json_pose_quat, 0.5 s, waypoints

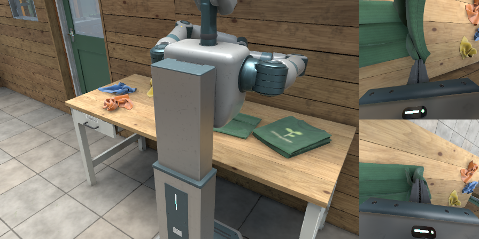R 406 224 1017, -3 41 -91, -6 91 41, 2. L 642 244 1018, -3 40 -91, -7 91 40, 2. Base. Camera -863 -551 1648, 70 53 -47, 59 -81 -3
{"right": {"position": [0.406, 0.224, 1.017], "rotation": [0.011, 0.033, -0.978, -0.208], "gripper": 0.002}, "left": {"position": [0.642, 0.244, 1.018], "rotation": [0.005, 0.037, -0.978, -0.206], "gripper": 0.002}, "base": [0.000, 0.000, 0.000]}

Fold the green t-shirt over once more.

{"right": {"position": [0.429, 0.211, 1.011], "rotation": [0.010, 0.034, -0.974, -0.222], "gripper": 0.001}, "left": {"position": [0.665, 0.231, 1.011], "rotation": [0.007, 0.036, -0.974, -0.222], "gripper": 0.000}}
